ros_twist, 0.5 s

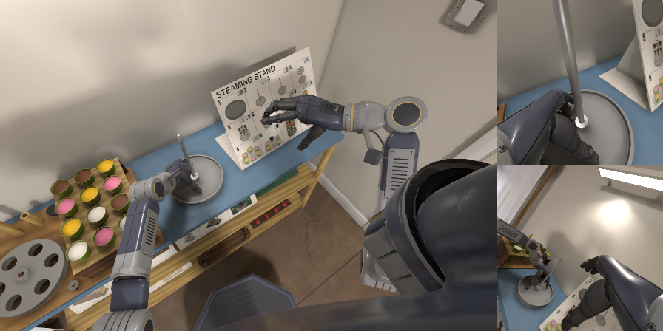R 409 -231 313, 35 45 -82, 50 65 57, 96, tips 15 -12 123, 21 106 124, 4 106 125, -13 107 122, -28 104 102. L 543 16 33, 1 -50 -87, -100 -4 2, 71, tips 15 12 123, 15 -105 124, 6 -44 76, -10 -41 63, -22 -39 58. Base. Camera 97 -25 734, 51 -19 -84, -34 -94 0

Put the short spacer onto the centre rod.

right_twist: {linear: {x: 0.001, y: 0.000, z: 0.000}, angular: {x: 0.00, y: 0.00, z: 0.00}}
right_gripper: {position: 0.096}
right_thumb: {thumb_x: 0.000, thumb_y: 0.000, thumb_z: 0.000}
right_index: {index_x: 0.000, index_y: 0.000, index_z: 0.000}
right_middle: {middle_x: 0.000, middle_y: 0.000, middle_z: 0.000}
right_ring: {ring_x: 0.000, ring_y: 0.000, ring_z: 0.000}
right_little: {little_x: 0.000, little_y: 0.000, little_z: 0.000}
left_twist: {linear: {x: 0.001, y: 0.001, z: -0.001}, angular: {x: 0.00, y: 0.00, z: 0.00}}
left_gripper: {position: 0.072}
left_thumb: {thumb_x: 0.000, thumb_y: 0.000, thumb_z: 0.000}
left_index: {index_x: 0.000, index_y: 0.000, index_z: 0.000}
left_middle: {middle_x: 0.000, middle_y: 0.000, middle_z: 0.000}
left_ring: {ring_x: 0.000, ring_y: 0.002, ring_z: 0.004}
left_little: {little_x: -0.001, little_y: 0.000, little_z: 0.002}
cmd_vel: {linear: {x: 0.000, y: 0.000}, angular: {z: 0.002}}
